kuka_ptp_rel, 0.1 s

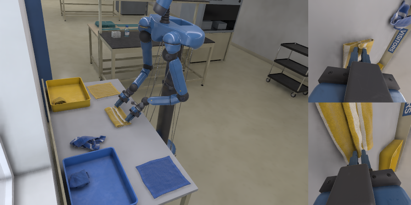R joints -40 -27 105 -38 -45 -33, 368 -98 861, 72 4 -69, 69 4 72, 14. L joints -36 -31 107 -40 -44 150, 354 141 861, 72 4 -70, 70 4 72, 14. Torso joints 796. Base. Camera 951 1563 2045, -43 -73 -54, -89 44 11

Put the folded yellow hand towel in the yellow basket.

R: PTP_REL {A1 0.25, A2 0.10, A3 0.81, A4 1.80, A5 -1.62, A6 -2.08}
R: GRIP(31.2)
L: PTP_REL {A1 1.17, A2 -0.03, A3 1.05, A4 3.16, A5 -0.84, A6 -3.30}
L: GRIP(31.5)
